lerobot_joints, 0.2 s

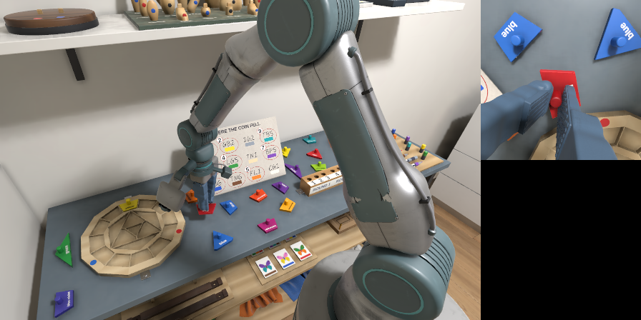R joints -1 29 114 2 38 -18, 519 11 883, -2 2 -100, -29 96 3, 11. Torso joints 145. Base. Camera 68 364 1467, 53 -61 -59, -75 -66 1
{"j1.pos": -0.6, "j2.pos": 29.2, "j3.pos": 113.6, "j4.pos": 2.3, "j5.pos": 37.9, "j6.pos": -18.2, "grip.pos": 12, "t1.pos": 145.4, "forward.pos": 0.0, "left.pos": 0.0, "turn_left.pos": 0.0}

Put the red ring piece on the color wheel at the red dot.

{"j1.pos": -2.6, "j2.pos": 28.7, "j3.pos": 112.6, "j4.pos": 2.6, "j5.pos": 39.0, "j6.pos": 1.2, "grip.pos": 9, "t1.pos": 145.3, "forward.pos": 0.0, "left.pos": 0.1, "turn_left.pos": 0.0}
